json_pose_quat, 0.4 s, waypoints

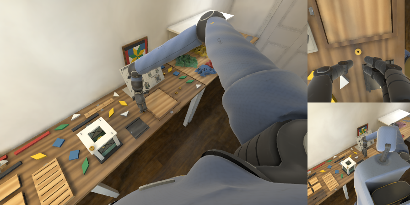R 738 -191 84, 0 0 -100, -99 -12 1, 29, tips 0 -27 177, 15 25 178, -15 25 178. Base. Camera 129 -37 902, 58 -26 -77, -40 -91 0
{"arm": {"position": [0.738, -0.191, 0.084], "rotation": [0.003, 0.749, -0.663, -0.001], "gripper": 0.029, "thumb": [0.000, -0.027, 0.177], "index": [0.015, 0.025, 0.178], "middle": [-0.015, 0.025, 0.178]}, "base": [0.000, 0.000, 0.000]}

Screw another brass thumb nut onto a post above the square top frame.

{"arm": {"position": [0.747, -0.212, 0.028], "rotation": [0.003, 0.754, -0.656, -0.002], "thumb": [0.000, -0.026, 0.176], "middle": [-0.015, 0.026, 0.179]}}
